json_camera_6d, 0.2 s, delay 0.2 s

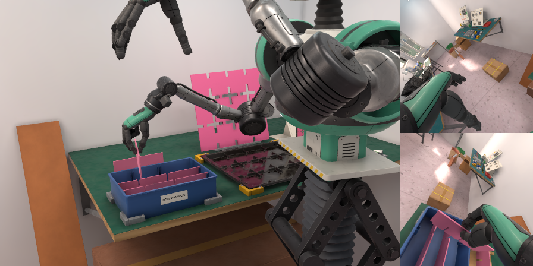R -200 52 1262, 0 96 30, -97 7 -22, 0, tips 15 38 124, 23 51 125, 7 51 125, -10 42 56, -22 42 51. L -81 -148 709, 3 96 28, 98 -8 18, 96, tips 15 12 123, 21 -106 124, 4 -106 125, -13 -107 122, -28 -104 102. Base. Camera 592, -3 -96 -29
{"right": {"position": [-0.200, 0.052, 1.262], "rotation": [0.229, 0.288, -0.930, -0.974, 0.069, -0.218], "gripper": 0.000, "thumb": [0.015, 0.038, 0.124], "index": [0.023, 0.051, 0.125], "middle": [0.007, 0.051, 0.125], "ring": [-0.010, 0.042, 0.056], "little": [-0.022, 0.042, 0.051]}, "left": {"position": [-0.081, -0.148, 0.709], "rotation": [-0.192, -0.269, 0.944, 0.981, -0.080, 0.177], "gripper": 0.096, "thumb": [0.015, 0.012, 0.123], "index": [0.021, -0.106, 0.124], "middle": [0.004, -0.106, 0.125], "ring": [-0.013, -0.107, 0.122], "little": [-0.028, -0.104, 0.102]}, "base": [0.000, 0.000, 0.000]}

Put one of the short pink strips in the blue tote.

{"right": {"position": [-0.196, 0.076, 1.247], "rotation": [0.402, 0.257, -0.879, -0.916, 0.128, -0.381], "gripper": 0.000, "thumb": [0.016, 0.050, 0.119], "index": [0.022, 0.047, 0.123], "middle": [0.005, 0.045, 0.121], "ring": [-0.011, 0.042, 0.056], "little": [-0.021, 0.041, 0.051]}, "left": {"position": [-0.081, -0.148, 0.709], "rotation": [-0.192, -0.270, 0.944, 0.981, -0.080, 0.177], "gripper": 0.096, "thumb": [0.015, 0.012, 0.123], "index": [0.021, -0.106, 0.124], "middle": [0.004, -0.106, 0.125], "ring": [-0.013, -0.107, 0.122], "little": [-0.028, -0.104, 0.102]}, "base": [0.000, 0.000, 0.000]}
